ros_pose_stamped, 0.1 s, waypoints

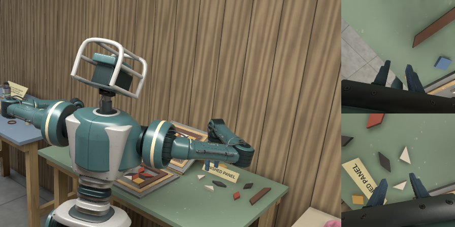R 458 -341 96, 0 0 -100, -86 51 0, 52. L 378 340 97, 0 0 -100, 35 -94 0, 36. Base. Camera -1240 -646 923, 90 28 -32, 32 -94 8
right_pose: {position: {x: 0.4578, y: -0.3409, z: 0.0965}, orientation: {x: 0.495, y: -0.869, z: -0.002, w: 0.001}}
right_gripper: {position: 0.0519}
left_pose: {position: {x: 0.3779, y: 0.3399, z: 0.0972}, orientation: {x: 0.984, y: 0.176, z: 0.000, w: 0.001}}
left_gripper: {position: 0.0363}
base: {forward: 0.0000, left: 0.0000, turn_left: 0.000}

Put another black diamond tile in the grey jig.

right_pose: {position: {x: 0.4582, y: -0.3403, z: 0.0965}, orientation: {x: 0.495, y: -0.869, z: -0.001, w: 0.001}}
left_pose: {position: {x: 0.3780, y: 0.3405, z: 0.0969}, orientation: {x: 0.984, y: 0.177, z: 0.001, w: 0.001}}
base: {forward: -0.0002, left: -0.0028, turn_left: 0.009}
